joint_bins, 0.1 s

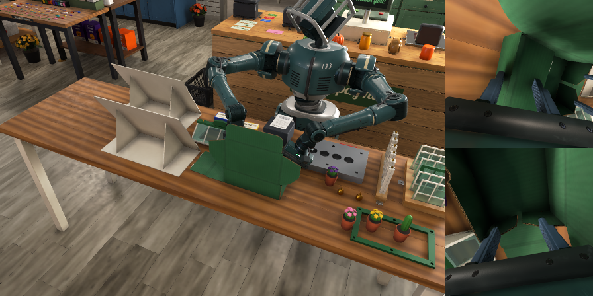R joints 100 31 -107 75 -78 81 -46, 553 -185 87, 0 0 -100, 100 -3 0, 69. L joints 97 25 -107 84 -82 49 60, 562 24 80, 25 -40 -88, 0 -91 41, 51. Torso joints 362. Base. Camera 1542 200 960, -72 -32 -62, -40 91 0

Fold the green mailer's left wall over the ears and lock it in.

128 128 128 128 128 128 128 160 132 118 120 128 116 133 142 116 128 128 128 128
